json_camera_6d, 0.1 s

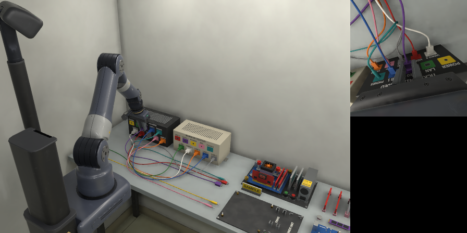R -178 61 1835, 15 74 65, -84 -25 48, 19. Base. Camera 1825, -1 -88 -48
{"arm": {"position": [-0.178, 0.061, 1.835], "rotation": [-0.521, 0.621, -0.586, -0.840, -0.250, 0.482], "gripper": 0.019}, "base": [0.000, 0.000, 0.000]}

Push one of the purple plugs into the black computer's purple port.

{"arm": {"position": [-0.179, 0.061, 1.835], "rotation": [-0.521, 0.622, -0.584, -0.839, -0.250, 0.483], "gripper": 0.000}, "base": [0.000, 0.000, 0.000]}
